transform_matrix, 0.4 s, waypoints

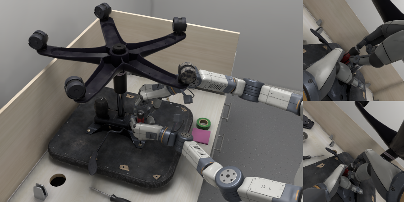R 649 -89 225, 33 15 -93, 85 37 36, 10, tips 17 30 124, 15 64 126, 7 45 69, -10 42 62, -21 41 56. L 691 -132 177, 70 -72 0, -72 -70 0, 33, tips 15 12 123, 20 -36 71, 5 -36 70, -9 -32 70, -19 -32 66. Camera 344 779 1033, 23 -74 -63, -95 -32 3
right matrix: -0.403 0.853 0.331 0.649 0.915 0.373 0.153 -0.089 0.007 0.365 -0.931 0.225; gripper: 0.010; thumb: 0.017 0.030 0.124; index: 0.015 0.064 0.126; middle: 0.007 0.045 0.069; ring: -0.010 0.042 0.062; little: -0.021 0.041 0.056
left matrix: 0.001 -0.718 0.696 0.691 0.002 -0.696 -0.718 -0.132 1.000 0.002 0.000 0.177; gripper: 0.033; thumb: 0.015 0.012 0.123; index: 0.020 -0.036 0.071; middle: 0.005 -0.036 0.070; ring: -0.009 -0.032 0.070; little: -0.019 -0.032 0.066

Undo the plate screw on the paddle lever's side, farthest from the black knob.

right matrix: -0.410 0.846 0.340 0.649 0.912 0.382 0.150 -0.088 -0.003 0.371 -0.929 0.224; gripper: 0.000; thumb: 0.010 0.043 0.121; index: 0.022 0.052 0.123; middle: 0.007 0.045 0.068; little: -0.021 0.041 0.055
left matrix: 0.001 -0.718 0.697 0.690 0.001 -0.697 -0.718 -0.132 1.000 0.002 0.000 0.177; index: 0.020 -0.036 0.070; ring: -0.009 -0.032 0.069; little: -0.018 -0.033 0.067
